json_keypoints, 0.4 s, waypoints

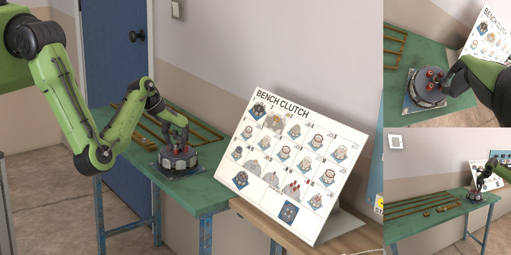R 422 -332 98, 0 0 -100, 69 -72 0, 8, tips 14 30 124, 18 61 126, 7 45 70, -10 42 62. Base. Camera -763 -1397 844, 70 59 -40, 65 -76 1
{"arm": {"points": [422.0, -331.7, 217.7, 412.1, -321.7, 97.7, 431.4, -341.9, 97.7], "thumb": [13.5, 30.2, 124.2], "index": [18.0, 61.2, 125.6], "middle": [6.6, 45.2, 70.5], "ring": [-9.9, 41.8, 62.4]}, "base": [0.0, 0.0, 0.000]}

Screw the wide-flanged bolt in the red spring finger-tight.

{"arm": {"points": [422.1, -331.5, 218.0, 415.1, -324.4, 98.0, 428.8, -338.9, 98.0], "thumb": [9.6, 43.5, 123.3], "index": [23.5, 48.2, 123.2], "middle": [6.6, 45.1, 70.0], "ring": [-9.9, 41.8, 62.1]}}
